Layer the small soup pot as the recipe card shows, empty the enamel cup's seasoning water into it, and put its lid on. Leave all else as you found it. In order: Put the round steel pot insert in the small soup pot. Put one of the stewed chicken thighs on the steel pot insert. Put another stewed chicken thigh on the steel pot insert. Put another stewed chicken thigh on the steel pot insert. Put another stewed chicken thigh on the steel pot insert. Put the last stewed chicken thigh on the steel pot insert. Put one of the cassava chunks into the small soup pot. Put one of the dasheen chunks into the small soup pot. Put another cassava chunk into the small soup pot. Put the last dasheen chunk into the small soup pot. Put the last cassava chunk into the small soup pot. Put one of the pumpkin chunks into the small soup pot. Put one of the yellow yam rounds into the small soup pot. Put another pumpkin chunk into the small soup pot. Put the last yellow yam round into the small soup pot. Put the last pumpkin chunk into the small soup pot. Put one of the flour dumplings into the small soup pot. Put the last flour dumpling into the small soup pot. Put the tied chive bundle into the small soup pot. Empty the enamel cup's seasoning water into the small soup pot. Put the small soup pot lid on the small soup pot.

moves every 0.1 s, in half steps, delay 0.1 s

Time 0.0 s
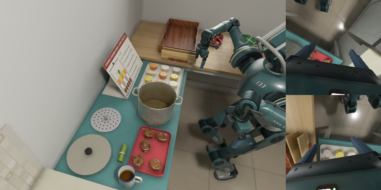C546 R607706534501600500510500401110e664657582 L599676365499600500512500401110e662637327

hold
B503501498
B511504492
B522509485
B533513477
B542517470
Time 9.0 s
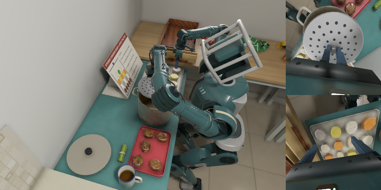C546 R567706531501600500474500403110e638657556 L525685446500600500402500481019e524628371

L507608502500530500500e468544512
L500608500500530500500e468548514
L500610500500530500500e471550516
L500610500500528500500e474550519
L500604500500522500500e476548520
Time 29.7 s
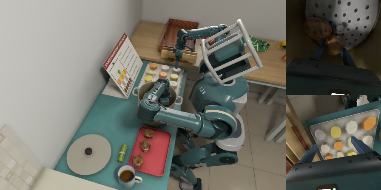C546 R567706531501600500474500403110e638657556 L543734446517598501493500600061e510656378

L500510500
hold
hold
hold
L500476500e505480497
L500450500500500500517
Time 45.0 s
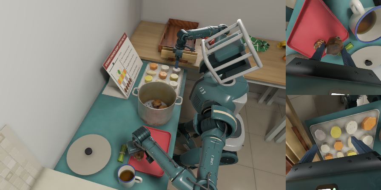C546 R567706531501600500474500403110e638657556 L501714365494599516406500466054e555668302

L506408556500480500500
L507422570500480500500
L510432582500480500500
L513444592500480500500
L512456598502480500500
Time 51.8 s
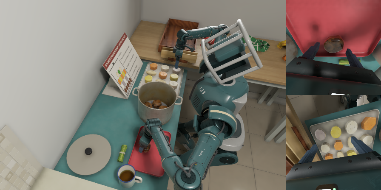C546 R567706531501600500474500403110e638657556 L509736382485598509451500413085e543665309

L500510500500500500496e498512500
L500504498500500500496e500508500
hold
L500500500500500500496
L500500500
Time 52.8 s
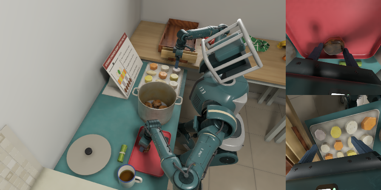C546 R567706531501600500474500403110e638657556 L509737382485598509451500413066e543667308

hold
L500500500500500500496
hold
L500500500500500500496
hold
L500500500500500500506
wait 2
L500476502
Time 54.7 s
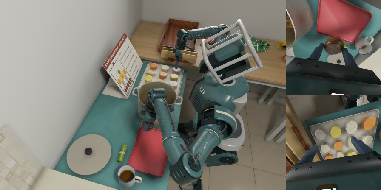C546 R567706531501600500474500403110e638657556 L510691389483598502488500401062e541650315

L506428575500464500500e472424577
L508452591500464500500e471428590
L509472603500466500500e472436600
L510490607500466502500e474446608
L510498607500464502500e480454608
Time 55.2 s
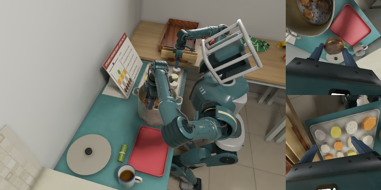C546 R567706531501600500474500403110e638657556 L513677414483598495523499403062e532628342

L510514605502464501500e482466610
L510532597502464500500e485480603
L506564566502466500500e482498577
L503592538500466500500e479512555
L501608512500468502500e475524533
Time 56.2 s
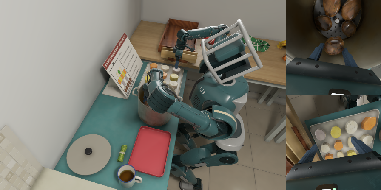C546 R567706531501600500474500403110e638657556 L515718436487599489565500424062e520633373

L501584498
L500562500
L500542500
L500530500500500500512
L500518500
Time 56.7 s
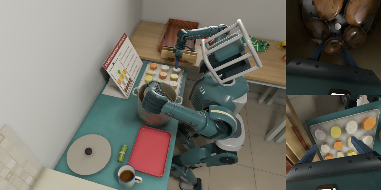C546 R567706531501600500474500403110e638657556 L515734435487599489565500424066e516640378

L500508500
L500502500
hold
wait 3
R498502499498500500500
R495506495497498503500e500508502
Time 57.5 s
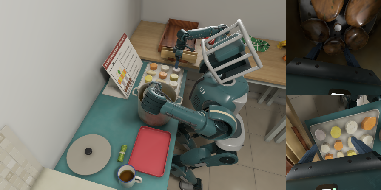C546 R567706531501600500474500403110e638657556 L515735435487599489565500424074e515641378

R494508491495496503500e499518504
R491510490493496504500e498526507
R486512487491494506500e494532508
R483514482489492507500e490534509
R480516476489490507500e486534510
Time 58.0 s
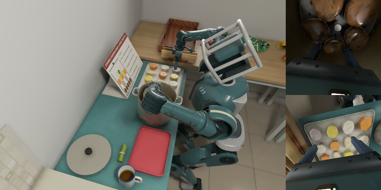C546 R565709528497600493479493403110e637662557 L515735435487599489565500424074e515641378

R474516471489488507500e478536512
R471514468490486509500e472536513
R470512464490484509500e468534510
R469510460492480508500e461530510
R467508459494478508500e453528510
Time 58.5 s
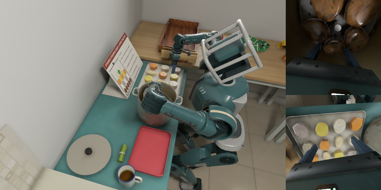C546 R558713520491598483492483402110e631672560 L515735435487599489565500424074e515641378

R466506457498476507500e449516509 Le500498502
R466504457500476508500e446508507
R466498455504474507500e441496504 Le502500500
R471498460506474507500e441490503
R478498469508476506500e451484500 Le500500500
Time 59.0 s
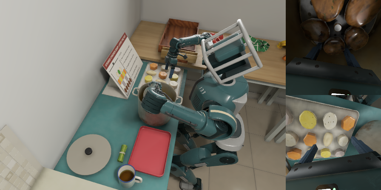C546 R549714509490598481514483403110e617675562 L515735435487599489565500424074e516641378

R481498472509478504500e454478499 Le500500498
R482498478511482503500e458474496
R483498484511484503500e464472495
R486498487511484503500e470472495
R489496490511488501500e472476495
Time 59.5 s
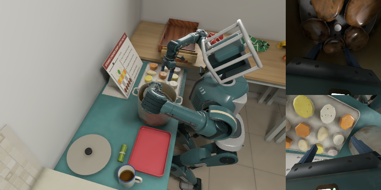C546 R544713503489599489534494406110e604668561 L515735435487599489565500424074e516641378

R492496494509490502500e480478495
R493498498507492502500e488478495
R496498499504496501500
R498500500504498501500
R500500500
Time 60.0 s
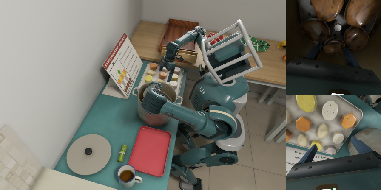C546 R542713502488599495539500408110e600664560 L515735435487599489565500424074e516641378

hold
hold
R498500499500500500465 L500496500
R488502486498500500500 L500478500
R476506471 L500452500
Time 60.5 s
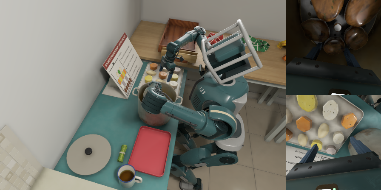C546 R542713502488599495539500408100e600664560 L515735435487599489565500424074e516641378

R467520459497500503500 L500424500e519460479
R464534454495500505500 L500402500e527452475
R473542468497500505500 L500390502e530452472
R487540483 L500390500
R497524495499500502500 L500390498
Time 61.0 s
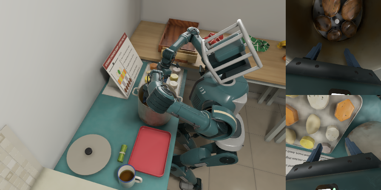C546 R534720493485599493539500408075e588664557 L515712435487599489565500424074e521631372

R500508498 L496394493
L490406469
L481428441e525482436
R500500500 L472456414
L469482401
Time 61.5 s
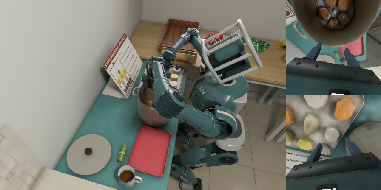C546 R534722492484598492539499408075e588665557 L512687424487599489565500424074e529624356

L465498395
L465502395
L467502393e529534410
L467502393e532536416
L468500397e532538424
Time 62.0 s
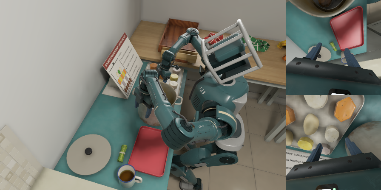C546 R534722492484598492539499408075e588665557 L503687396487599489565500424074e535633331

L469500401e532542430
L473500418e528536448
L479500439
L488500468
L497500488
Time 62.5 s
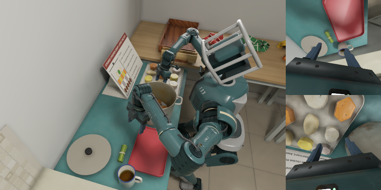C546 R534722492484598492539499408075e588665557 L497687378487599489565500424074e541641319

hold
hold
R498520500
R498542500
R499556502
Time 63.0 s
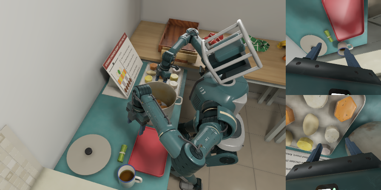C546 R534726492484599493539499408075e587667557 L497687377487598489565500424074e541641319

R499554502
R499546502e496512499
R498534500500500500495
R498520500
R500510500500500500495
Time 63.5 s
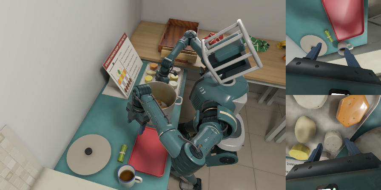C546 R534737493485599493540499408070e586671556 L497687378487598489565500424074e541641319

R500504502500500500495
R500502502500500500495
R500500500500500500495
R500500500500500500495
R500500500500500500495
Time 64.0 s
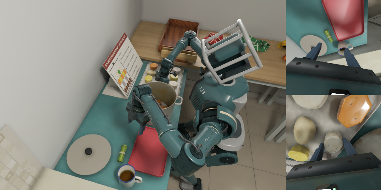C546 R534737493485599493540499408059e586671557 L497687377487598489565500424074e541641319

R500500500
R500500500500500500495
hold
R500500500500500500495
R500500500500500500504
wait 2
R500476500
R500450500
R498420500
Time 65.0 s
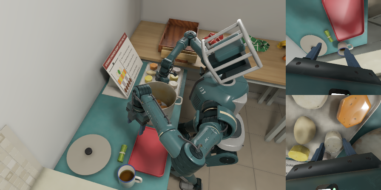C546 R534734493485599493540499408056e587669557 L497687378487598489565500424074e541641319

R500404500502496501500
R500392500502492501500
R500388500500490500500e504454493
R498388499500490498500e502450491
R496392491500490500500
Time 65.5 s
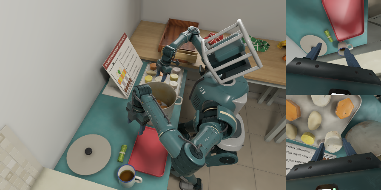C546 R534711493484598492544500410056e589661556 L497687377487598489565500424074e541641319

R489410466500490500500
R480428437500490500500
R472458412500490500500
R469484401500490500500e419464440
R467498395500488500500e419468432
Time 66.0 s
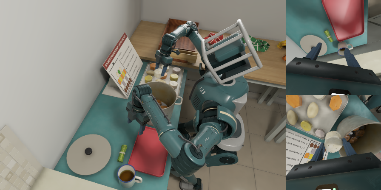C546 R529689479486599491553500415056e574648545 L497687377487598488565500424074e541641319

R469502392498488500500e423474424
R470512396498490500500e430486425
R468522397498490500500e433494422
R470540404498490500500
R475560416498490500500
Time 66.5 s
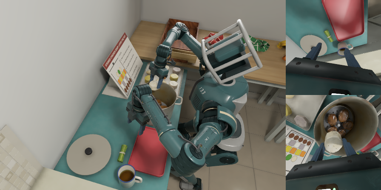C546 R521692451487599490561500421056e555644524 L497687377487598488565500424074e541641319

R480582431499492502500
R485594448
R489598466498498500500
R493594479e479538481
R496576491e487528489
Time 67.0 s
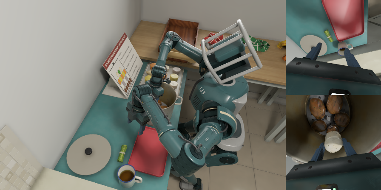C546 R517712437487599489564500424056e546653515 L497687377487598489565500424074e541641319

R499554496e490526494
R500536500e494522500
R502528500500500500510e496514499
R502518500
R500510500
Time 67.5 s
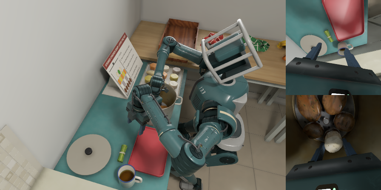C546 R516727435487598488565500424064e543659513 L497687378487598489565500424074e541641319

hold
hold
hold
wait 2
R500476502
R500450502500500500509
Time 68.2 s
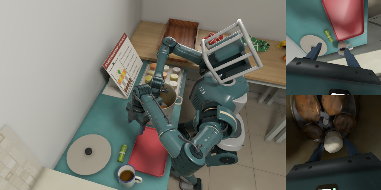C546 R516727436487598489565500424066e543659513 L497687377487598489565500424074e541641319

R501420506
R505406511
R514402532500502500500
R526414553502506500500
R535432572502512500500e553462561
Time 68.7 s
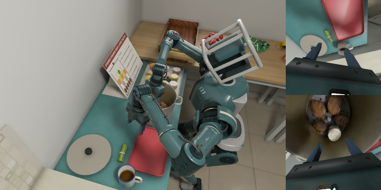C546 R519703442487598489563500422075e550649520 L497687377487598489565500424074e541641319

R539446583500520500500
R544460592500524500500
R545472598502524500500
R548482599501522498500
R548488599500522498500e587510575
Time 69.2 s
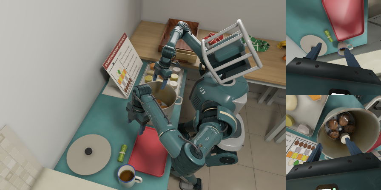C546 R529693463484598491549500413075e564645535 L497687377487598489565500424074e541641319

R548492601500524500500e594514569
R548496601502524500500e596522562
R549500603501524498500e601534557
R548502601501524498500e603540548
R550502601502524500500e607546541
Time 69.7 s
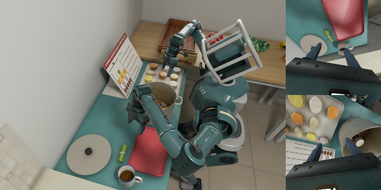C546 R542692489483598494530499405075e588650553 L497687377487598489565500424074e541641319

R550502601502524500500e605552531
R549504603502524500500e607554523
R549510603501524498500
R548514601501524498500
R548520599502524500500
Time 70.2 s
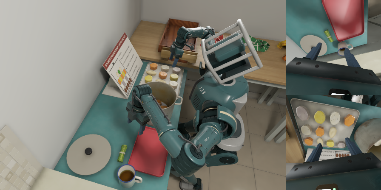C546 R556693518483598498507499400075e622667561 L497687377487598489565500424074e541641319

R546528600502524500500
R545538598502524500500
R543550590501524498500
R539564583502524500500e577552468
R531580566502522500500e564544467
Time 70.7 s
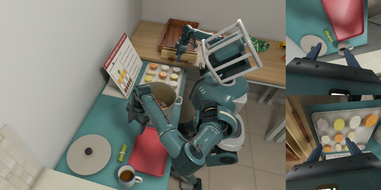C546 R567702540483599501488499401075e641679557 L497687377487598489565500424074e541641319

R523588550502520500500e556532469
R516580529502514500500e541514475
R507560513500508500500e523510484
R503534503e513502493
R500512502e501500498
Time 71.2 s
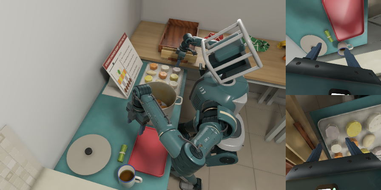C546 R571722549483598504475499403075e654686549 L497687378487598489565500424074e541641319

hold
hold
R500520498
R501540498
R504554499
